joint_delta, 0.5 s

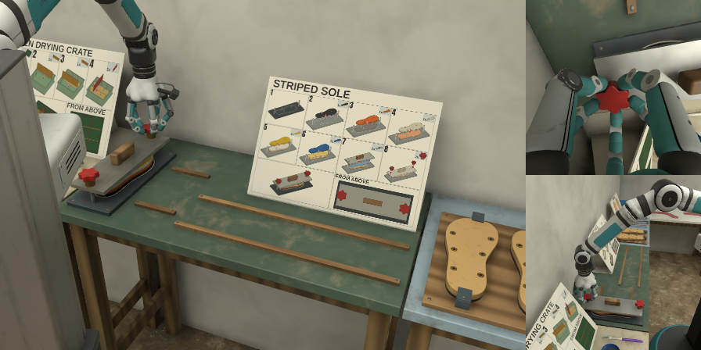R joints 9 68 65 0 47 -102, 718 -107 94, 0 0 -100, -4 100 0, 39, tips 0 -26 146, 24 -11 146, 18 20 146, -13 25 146, -27 -7 146. Torso joints 832. Base. Camera -644 -378 767, 85 -3 -52, -2 -100 1

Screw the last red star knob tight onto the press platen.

R500500499500502687486t500512494i486513491m483491492r503478491l518498492 B500500500
